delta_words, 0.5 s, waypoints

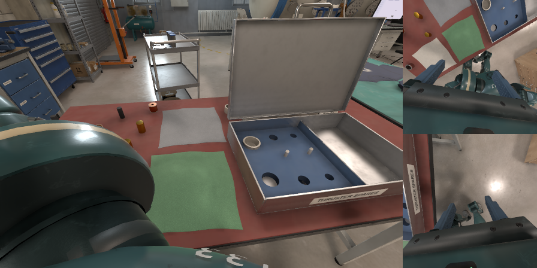R 413 246 -20, 16 98 9, 44 1 -90, 68. L -57 -26 252, 11 99 -3, 81 -11 -58, 110. Base. Head 43 40. Camera 416, 0 64 77, 100 0 0

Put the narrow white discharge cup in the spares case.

R right 0 L right 15 up 8 away 37 tipnear 14 ccw 27 tipright 20 B500500500 E500500
